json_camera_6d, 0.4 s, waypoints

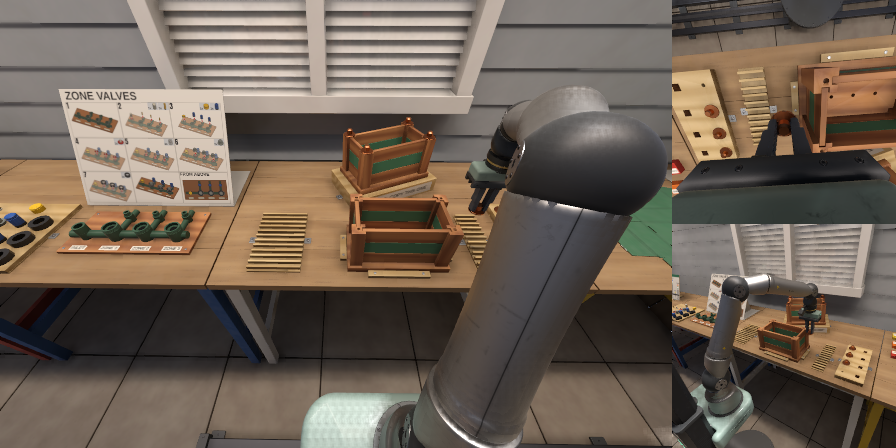R 377 -48 659, 0 71 71, -100 0 1, 19. Base. Camera 1446, 0 -71 -71
{"arm": {"position": [0.377, -0.048, 0.659], "rotation": [-0.011, 0.706, -0.708, -1.000, -0.004, 0.011], "gripper": 0.019}, "base": [0.000, 0.000, 0.000]}

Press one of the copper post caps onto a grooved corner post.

{"arm": {"position": [0.231, -0.084, 0.676], "rotation": [-0.010, 0.706, -0.708, -1.000, -0.006, 0.007], "gripper": 0.000}, "base": [0.000, 0.000, 0.000]}
